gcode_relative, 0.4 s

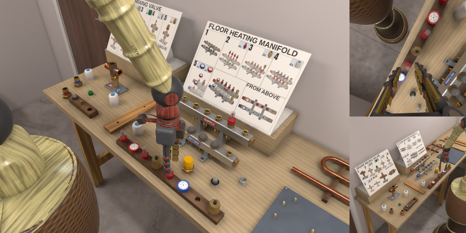R 299 -332 101, 0 0 -100, 99 16 0, 42. Base. Camera -201 -558 760, 70 29 -65, 38 -92 0

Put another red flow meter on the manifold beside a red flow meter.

G91 G1 X1.1 Y-1.1 Z-45.3 A0.3 B0.2 C0.0 S42.1
